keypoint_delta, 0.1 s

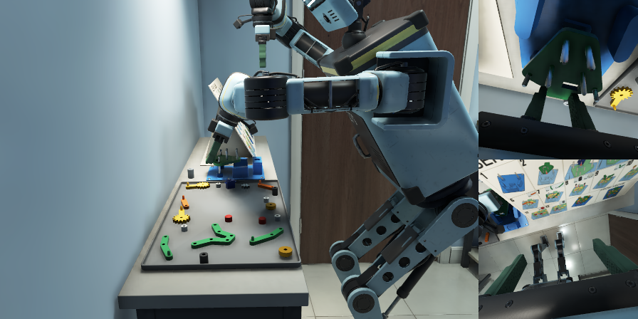R 79 36 1353, 0 100 0, 5 0 100, 110. L -96 307 1139, -44 90 1, -1 0 -100, 35. Base. Camera 1181, -1 27 96, 100 3 0

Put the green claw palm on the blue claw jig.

R499500500 L498506499500500536500500466 B500500500
